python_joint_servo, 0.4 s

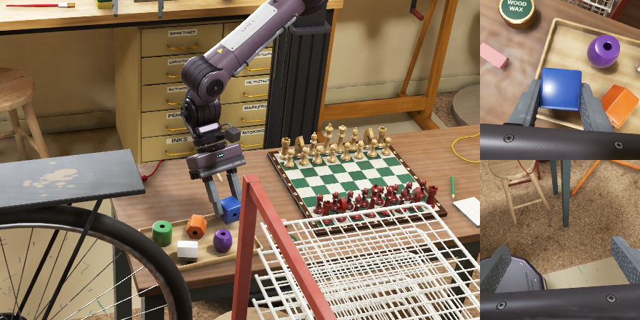R joints 14 60 -45 124 -44 -8 -140, 356 -55 160, 16 72 -67, 98 -19 3, 110. L joints 20 73 -47 64 -60 -38 0, 321 704 55, -17 55 -82, 96 29 0, 39. Torso joints 815. Camera 764 1963 1062, -29 -78 -56, -95 30 7
right.servo_j([0.245, 1.046, -0.783, 2.161, -0.764, -0.145, -2.446])
right.gripper.move(0.110)
left.servo_j([0.355, 1.280, -0.825, 1.121, -1.039, -0.669, -0.008])
left.gripper.move(0.039)
torso.move(0.815)

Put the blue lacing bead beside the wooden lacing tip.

right.servo_j([0.246, 1.045, -0.783, 2.160, -0.765, -0.145, -2.446])
left.servo_j([0.124, 1.577, -0.924, 1.647, -0.827, -0.661, 0.102])
left.gripper.move(0.030)
